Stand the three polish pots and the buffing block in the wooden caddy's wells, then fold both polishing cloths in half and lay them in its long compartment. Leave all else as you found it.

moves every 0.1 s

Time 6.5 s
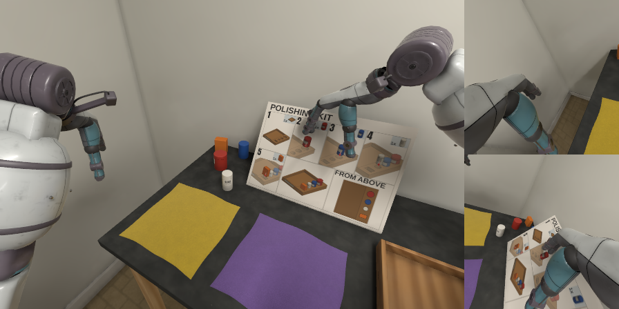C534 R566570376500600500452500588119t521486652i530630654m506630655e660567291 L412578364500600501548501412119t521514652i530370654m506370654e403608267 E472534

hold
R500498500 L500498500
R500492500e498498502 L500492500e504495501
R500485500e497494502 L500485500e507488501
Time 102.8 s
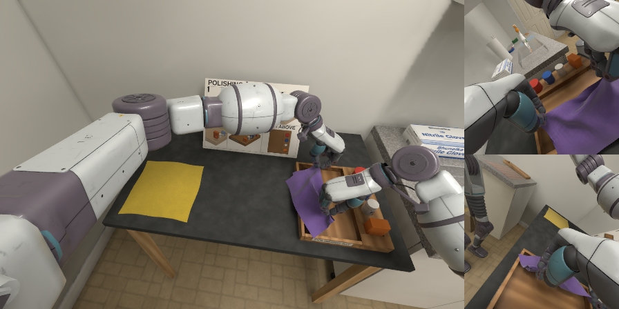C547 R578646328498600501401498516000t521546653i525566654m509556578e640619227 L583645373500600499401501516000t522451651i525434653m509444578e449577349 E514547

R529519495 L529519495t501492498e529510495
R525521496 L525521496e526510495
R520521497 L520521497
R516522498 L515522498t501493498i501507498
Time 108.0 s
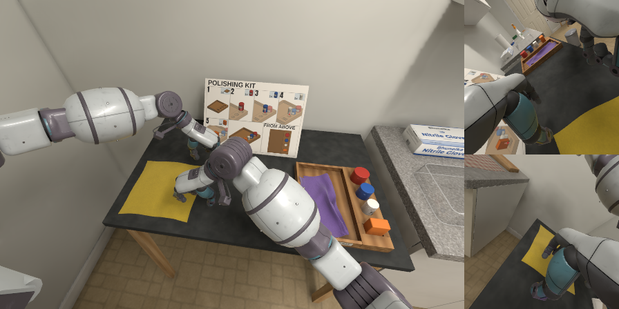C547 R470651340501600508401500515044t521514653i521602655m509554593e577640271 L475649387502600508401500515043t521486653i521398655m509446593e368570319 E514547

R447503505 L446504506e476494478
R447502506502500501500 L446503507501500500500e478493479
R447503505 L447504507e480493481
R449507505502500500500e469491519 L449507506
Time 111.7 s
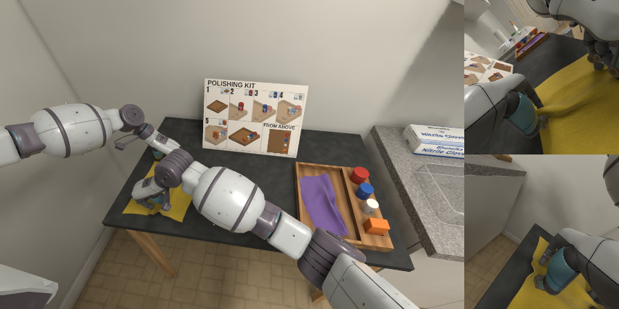C547 R435667344502600506401501515011t521534652i524577652m509554581e557631289 L441665391502600505401502515003t522457650i524421653m509446580e358572309 E514547

R498505501498500502500t502514498i500495500m500501498 L497504501499500501500t500495499i501510498
R499505501i500496500m500502498 L497504501499500502500t500495499m500498499
R499505501499500501500t502512498i501495499 L497504501498500501500t500495499i501509498m500499499
R499505501498500501500t502510498i501494499 Li501508498
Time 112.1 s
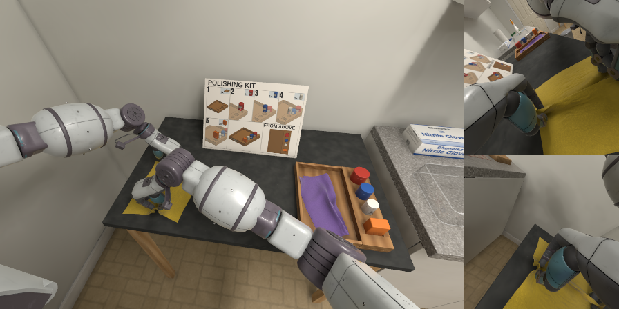C547 R435667344500600504401500515002t522542651i524573652m509556579e557630289 L441665391502600503401502515000t522452650i524427652m509444579e359572309 E514547

Ri501494499 L497504501499500501500t500497500
R499505501498500501500t501508498i501495499 L497504501498500501500t500496499i501507498
Rt501509498i501495499
R499505500499500501500 L497504501499500501500t500495499i501507499
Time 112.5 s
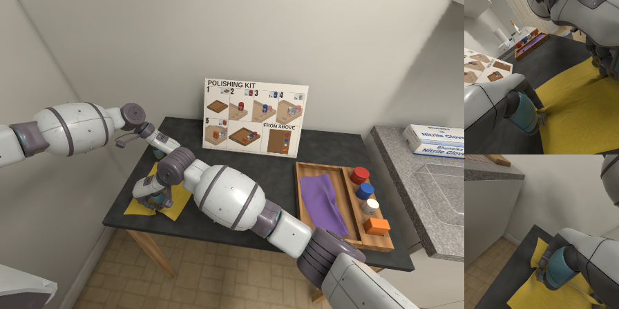C547 R434667345499600502401499515000t522546650i525570652m509556579e557630289 L441665391502600501401502515000t522452650i524428652m509444579e359573310 E514547

R500505500499500501500i501495499 L497504501499500501500
R500504500t501507499 L498503501i501508498
R500503500499500500500t501507498i501494498 L498503501t500495499i501509498
Rt501508498 L498502501t500494498
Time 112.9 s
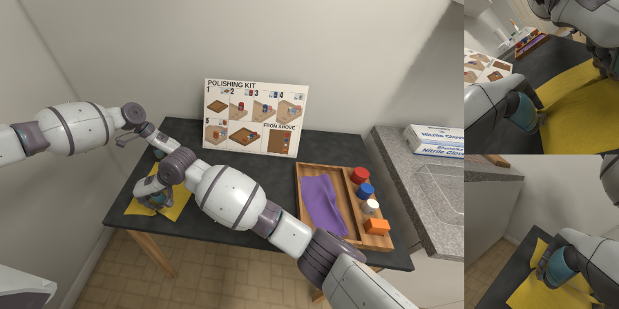C547 R435667345499600501401498515000t522548651i525570652m509556579e557631289 L441665391502600500401502515000t522451651i524429653m509444579e360573310 E514547

R499502500i501493498 L497501501i501509497
Lt501493498i502510497
Lt500493498
Rt501508498i501493498 L499501500
hold
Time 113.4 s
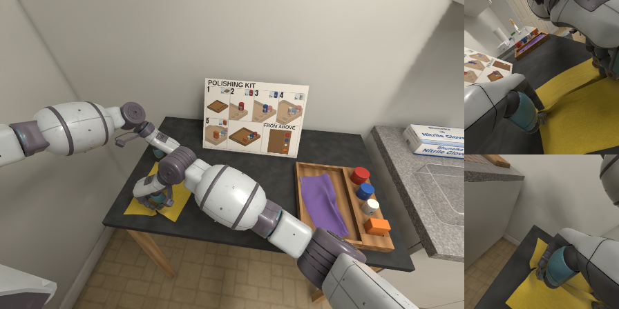C547 R435667344499600501401499515000t522548651i525570653m509556579e557630289 L440665391501600500401501515000t523451651i525430653m509444579e360573310 E514547

Lt500495499i501507498
Rt501509498i501492498 Lt499499500i500503499
Lt499501501i500501500
Rt501509497i501491497 Lt499500500i500502500
Rt501510497i501490497
L500503501t500498499i500503499
Lt500495499i500505499
Rt501511497 Lt500494498i501506498
L499503501t500492498i501507498
Ri502490496 Lt501490497i502509497
R500502500t501512496i502489496 L499502501t501489496i502510496
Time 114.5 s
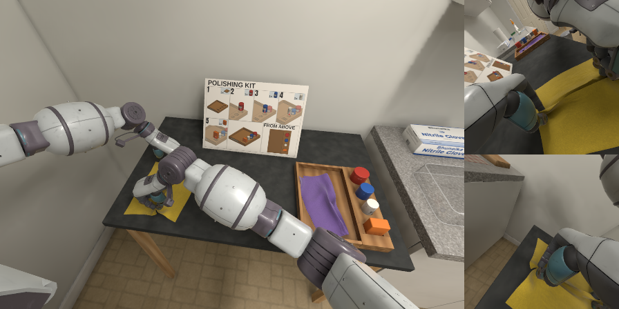C547 R435667345499600501401499515000t522549652i525569654m509556579e557630289 L440665391501600500401501515000t522452652i525431654m509444579e360573310 E514547

R499501500 L499501501
R499495500e503494506 L499496500
R499487500e509484515 L499487500
R500481500t502509497i501492497e509482517 L500480500t500494498i501506498
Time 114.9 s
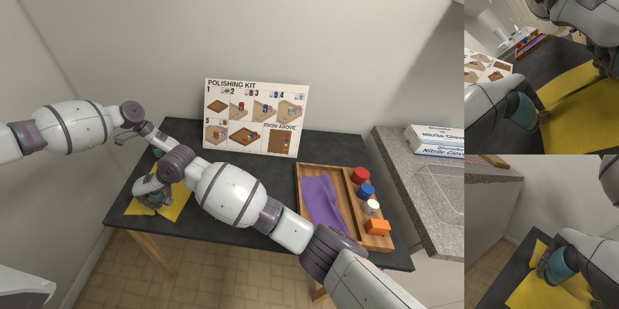C547 R435664344499600501401499515000t521550652i525568653m509556579e559627291 L440662390501600500401501515000t523451652i525431653m509444579e359571309 E514547

R501481500t502507498i501493498e505487512 L500481499t499498500i500502500
R501487500t501502500i500498500 L500488498
L500494500
Rt501503499i500497499 L500499500t500497499i500504499
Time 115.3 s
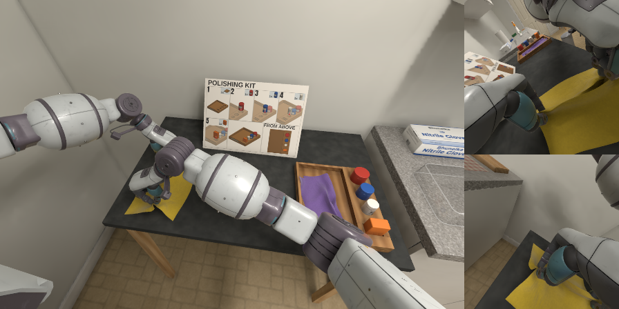C547 R435658345499600501401499515000t521550652i525568654m509556579e560624295 L440656390501600500401501515000t522452652i525431654m509444579e358569309 E514547

Rt501504499 Lt500496499
hold
hold
hold
L500500499
